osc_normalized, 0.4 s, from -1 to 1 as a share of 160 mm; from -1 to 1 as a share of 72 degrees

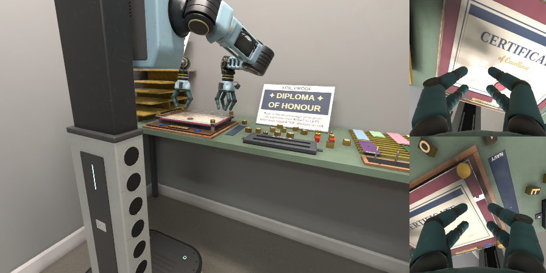R 509 -135 903, -9 3 -100, -41 -91 1, 33, tips 19 -25 131, 19 25 131, -19 24 131, -19 -25 132. L 448 93 903, -7 3 -100, 33 -94 -5, 33, tips 18 25 131, 19 -25 131, -19 -25 131, -19 24 131. Base. Camera -515 -559 1074, 85 45 -29, 47 -88 2

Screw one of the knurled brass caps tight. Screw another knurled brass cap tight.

[0.221, -0.066, -0.026, 0.000, -0.002, 0.464, 0.41, 0.000, 0.000, 0.000, 0.000, 0.000, 0.000, 0.000, 0.000, 0.000, 0.000, 0.000, 0.000, 0.506, 0.303, 0.005, -0.001, -0.039, 0.459, 0.41, 0.000, 0.000, 0.000, 0.000, 0.000, 0.000, 0.000, 0.000, 0.000, 0.000, 0.000, 0.000, 0.000, 0.000, 0.000]
